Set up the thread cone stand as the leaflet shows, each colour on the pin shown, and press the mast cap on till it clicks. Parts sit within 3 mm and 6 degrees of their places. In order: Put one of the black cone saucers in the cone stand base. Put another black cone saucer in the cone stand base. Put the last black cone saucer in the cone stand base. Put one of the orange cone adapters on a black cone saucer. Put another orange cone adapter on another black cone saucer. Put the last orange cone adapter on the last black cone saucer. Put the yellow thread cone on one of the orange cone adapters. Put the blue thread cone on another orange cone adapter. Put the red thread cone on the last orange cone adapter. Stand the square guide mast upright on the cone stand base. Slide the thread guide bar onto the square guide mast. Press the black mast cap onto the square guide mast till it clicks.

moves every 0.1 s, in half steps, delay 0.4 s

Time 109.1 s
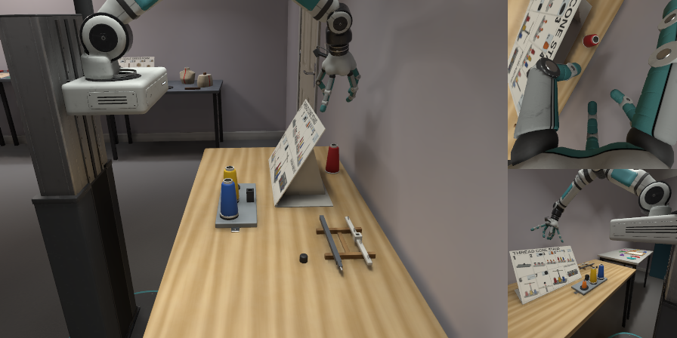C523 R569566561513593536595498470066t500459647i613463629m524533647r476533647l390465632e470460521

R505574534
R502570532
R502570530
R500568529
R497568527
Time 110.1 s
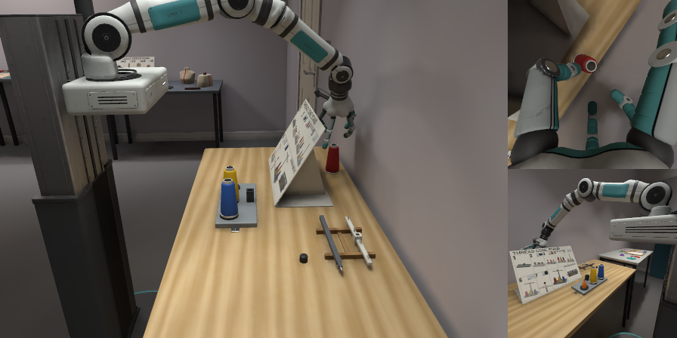C523 R574605583509591539597500476066t500459647i613463629m524533647r476533647l390465632e484493532

R498502500
hold
hold
hold
hold
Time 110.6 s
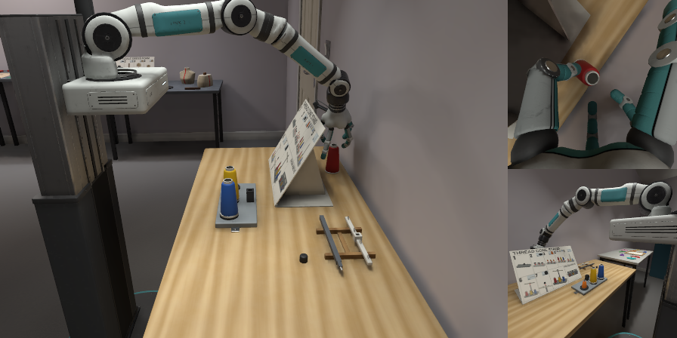C523 R574615588510591539597500476066t500459647i613463629m524533647r476533647l390465632e485503535

hold
R497496496
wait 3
R496514503t500505500m498497500r502497500
R495532507t500506500m497496500r503496500
R496542509t500506500m497496500r503496500
R500538510t500506500m497496500r503496500
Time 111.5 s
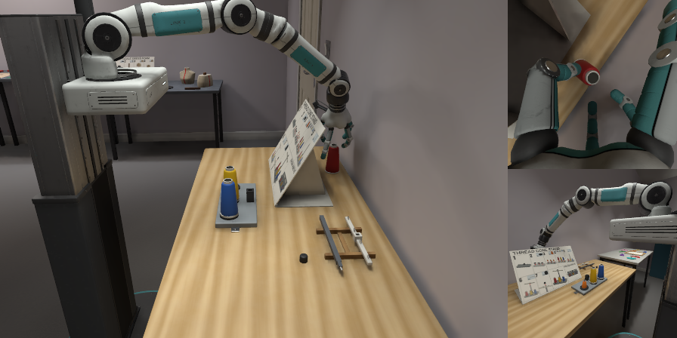C523 R574615587510591539597500476066t500459647i613463629m524533647r476533647l390465632e485503535

R500534508m497496500r503496500
R499526504t500502500m499499500r501499500
R498512500t500505498i498501502m497496499r503496499l498499498
Rt500501500i500500501m499498500r501498500
hold
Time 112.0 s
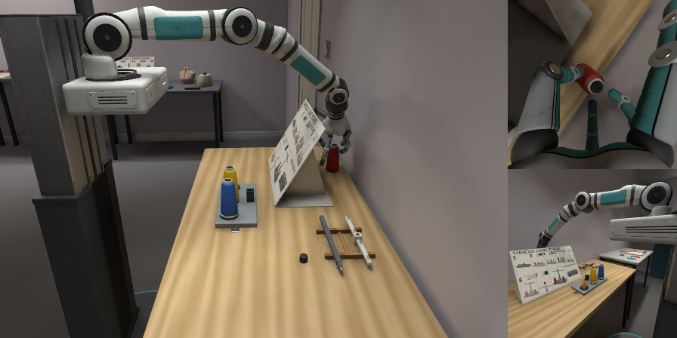C523 R574623590509591539597500476055t500466647i613463629m521529647r479529647l390465632e485511536

Rl496499496
Rt500502500m499499500r501499500l497499497
Rt500506500m497496500r503496500
hold
Rt500505500m497496500r503496500
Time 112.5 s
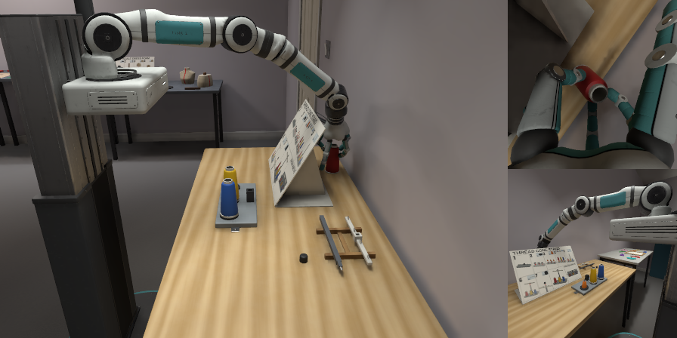C523 R574627590510591539597500476046t500470647i613463629m519526646r481526647l390465632e485516537

Rt500502499m499499499r501499499
Rt500505497m498497498r502497498l498499498
Rt500508496i498501502m496495497r504494497l501500500
Rt500510496i495502505m495493497r505493497l504501503
R498492498i493502506r505493497l506502505
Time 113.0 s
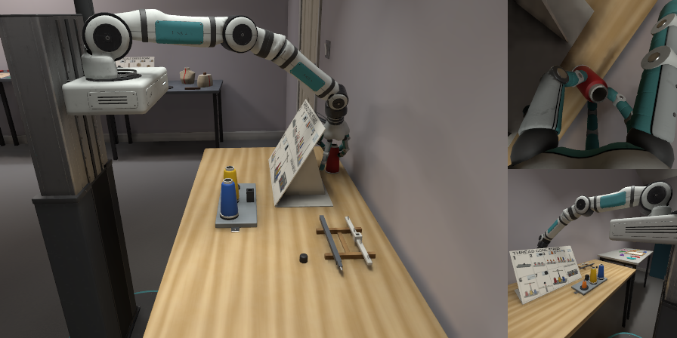C523 R574627590510591539597500476040t500473647i611464631m517523647r483523647l390465632e485516537

R498472498i492502506l505502504
R498450498l503501502
R498428498i496501503
R497414496500502500500i495502503
R497408496
R498410498
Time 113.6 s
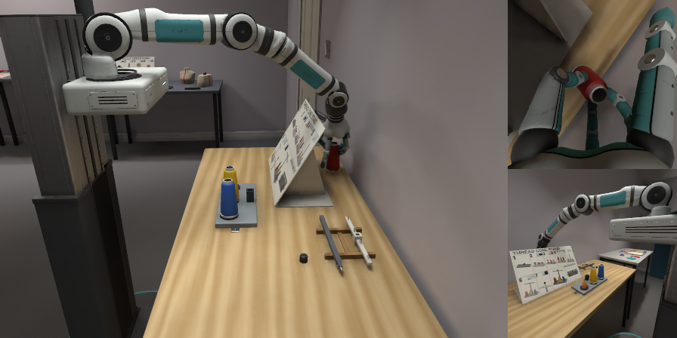C523 R574623590510591539597500476038t500475647i603466637m516523646r484522647l399467639e485514537

R498412498i496501502l497499498
R498410498i495502503
R497410496
R497410496i496501502
R500410498
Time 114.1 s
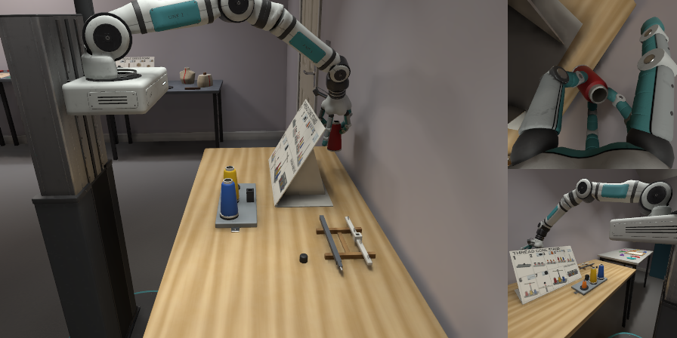C523 R574601590511591539597499475038t500475647i597469641m516523646r484522647l403469642e483495536

R500410498
R498410498i498501501
R495410497
R486410493500504502500
R473414485500510502500
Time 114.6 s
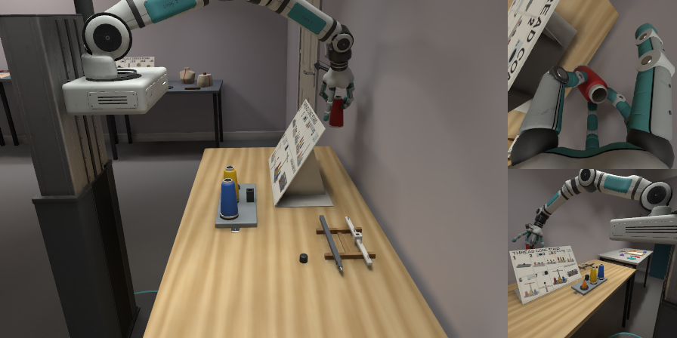C523 R574577590511591539597500475038t500475647i591470644m516523646r484522647l402468641e479481535

R450430473499520504500
R425450462497530507500
R409472455497536505500
R403490452498538502500
R402506450500538500500
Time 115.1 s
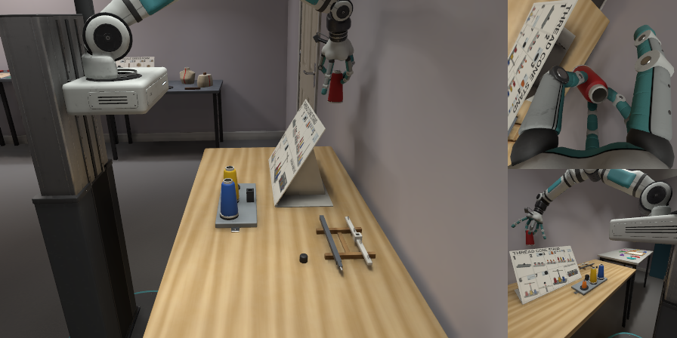C523 R570554589512591539595501470038t500475647i590471645m516523646r484522647l402468641e472467532

R404516448502538498500
R410534447504536497500
R416550447504534497500
R427566449501532496500
R435576452501530496500
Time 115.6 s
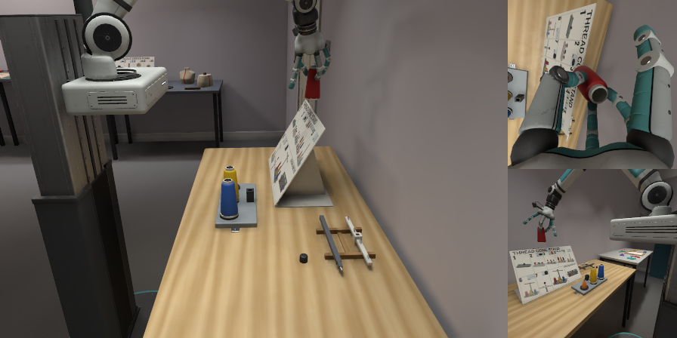C523 R546551577523592532579502439038t500475647i590471645m516523646r484522647l402468641e451444526

R440580455499530496500
R440580457497532496500
R442570465500534498500
R447556470502536500500
R450544473502538502500
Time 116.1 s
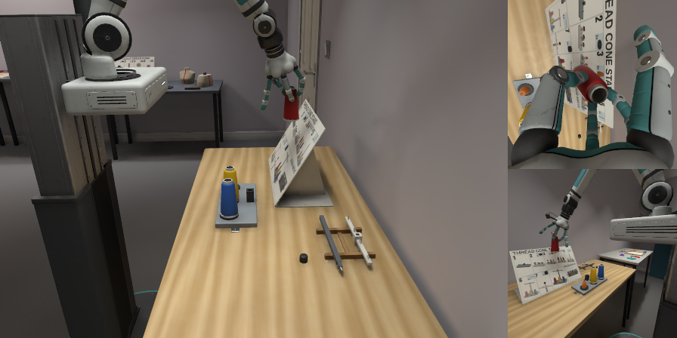C523 R528565565534590527559502419038t500475647i590471645m516523646r484522647l402468641e440436522

R452536475502538502500
R453530479500540502500
R454526483500538502500
R456520486502538502500
R459516488502538502500
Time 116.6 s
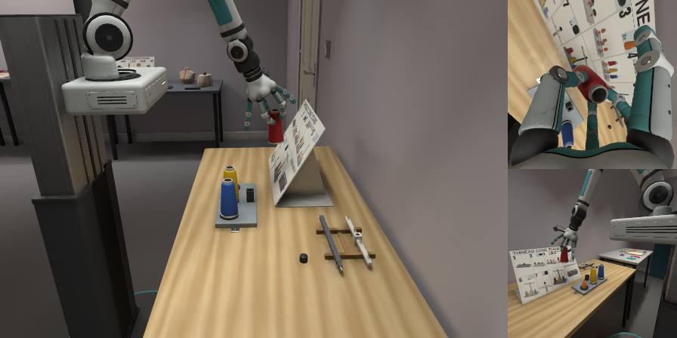C523 R513584555543590513526502403038t500475647i590471645m516523646r484522647l402468641e442438526

R459514488500538502500
R461512489500538502500
R462510491502538502500
R462508491502538502500
R462506491500538502500
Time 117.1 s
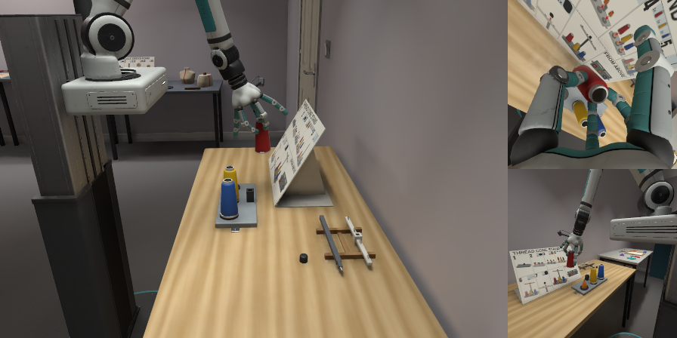C523 R501590551543590499490503401038t500475647i590471645m516523646r484522647l402468641e441439531

R464506493500538502500
R464508493500538502500t500508496i499500500m497493497
R466508493498538502500
R466506493498538502500
R466506493498538502500
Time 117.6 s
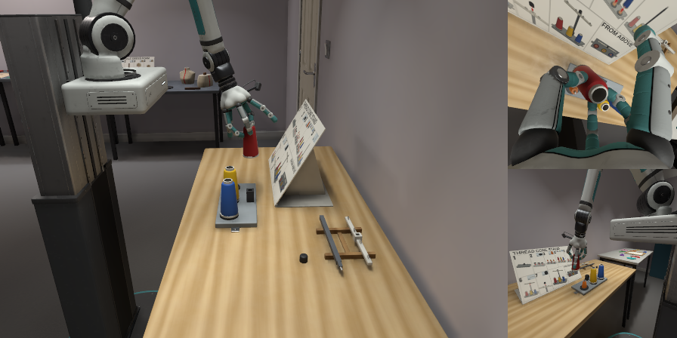C523 R491593549539591485455504411038t500475647i590471645m516523646r484522647l402468641e439440537

R468506492498538502500
R470510492498538502500
R472518493498536502500
R476526494498532502500
R485528497500520502500
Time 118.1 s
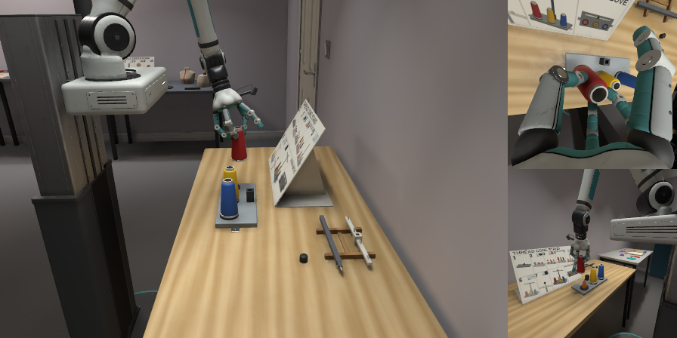C523 R482595547529591471426502433038t500474646i589471645m517522646r484522646l402468641e439442541

R491526496500508502500
R495514497
hold
R500498498
hold
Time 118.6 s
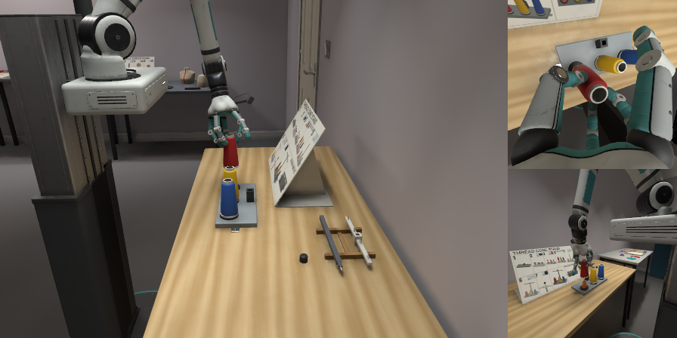C523 R476601546519591464411500454038t500474646i589471645m517522646r484522646l402468641e442446547

hold
R498498498
R498506498502502498500
R499520496
R501530496502500500500
R502534498
R500542498
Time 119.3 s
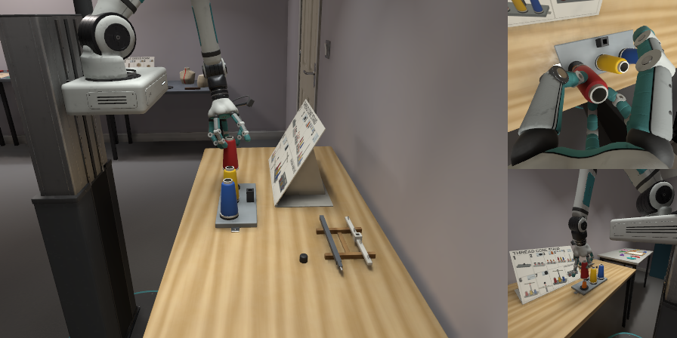C523 R476603546518591464411500455038t500474646i589471645m517522646r484522646l402468641e443448548

R498552498
R498550498
R498536498
R498520498
hold
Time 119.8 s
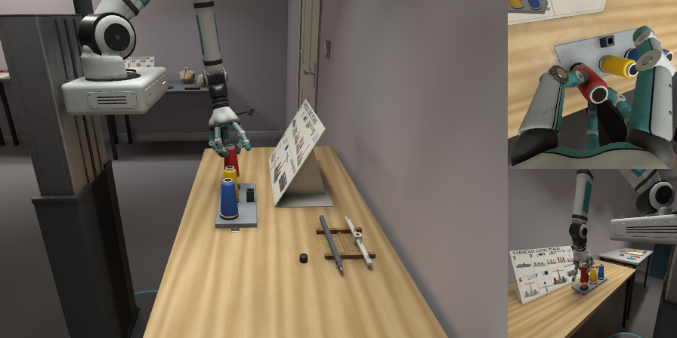C523 R477612546518592465411501455038t500474646i589471645m517522646r484522646l402468641e449455552

R498498498502500500500m495494497
hold
hold
Rt500504499m498497499r502497499l499500499
R500494498t500499500m500499500r500499500l499500500
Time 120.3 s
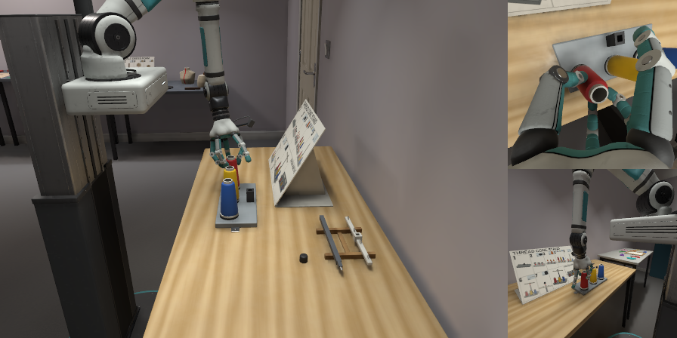C523 R476620546518592465411501455037t500474646i589471645m517522646r484522646l402468641e453462557

R500474498m501500500r500501500
R498452498m501501500r500501500
R496436499t500500499r499501500
R497430496t500497500i506498497m501503500r498502500l496499498
R504428489502502500500t500493500i515495492m503505500r496505500l491497494
R513430475504504497500t500490500i516495491m505508500r494507500l491497493
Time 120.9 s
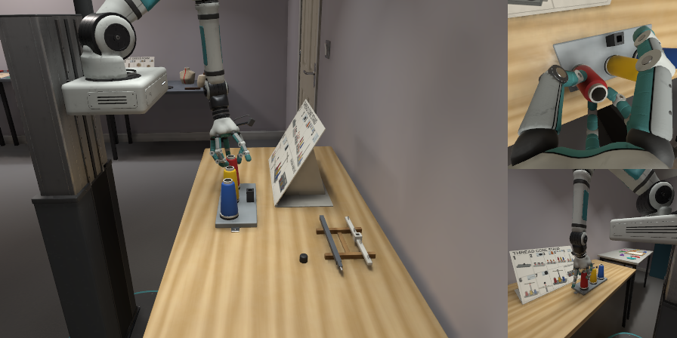C523 R477618546518592465411501455040t500472647i589471645m517522647r484523647l402469642e452460556

R531452451509510494500i514496491l494498495
R545480430517516493500m502504500r497504500l493497494
R555506416521522494500i505498496l495498495
R558522413523524493500i504498496l495498496
R558530413525526493500i504498496
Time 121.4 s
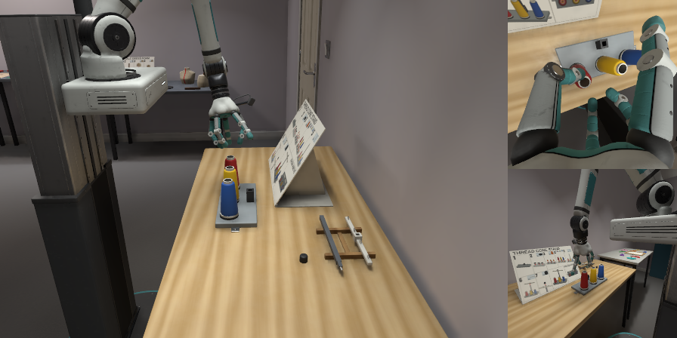C523 R478600544519592467410503457050t500467647i601467639m520527646r481527647l395466636e443445544

R557530415525526495500i504499496
R553526420524522495500
R548524423524520495500l499500499
R537518440520516496500
R523508463512510498500l498499498
